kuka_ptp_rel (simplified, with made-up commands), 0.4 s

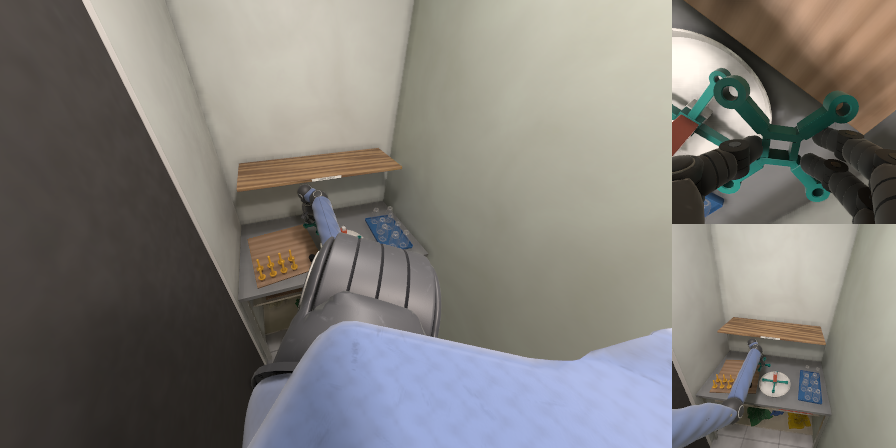R joints 9 37 57 69 -36 -91 -7, 425 -1093 939, -7 -30 -95, 95 -32 3, 41, tips 0 -31 176, 15 37 178, -15 28 178. Torso joints 931. Base. Head -77 38. Camera 73 -96 1759, 18 -76 -62, -97 -23 0

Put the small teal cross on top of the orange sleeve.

PTP_REL {A1 -0.54, A2 -2.92, A3 10.75, A4 9.20, A5 3.46, A6 -8.90, A7 2.98}
GRIP(26.0)
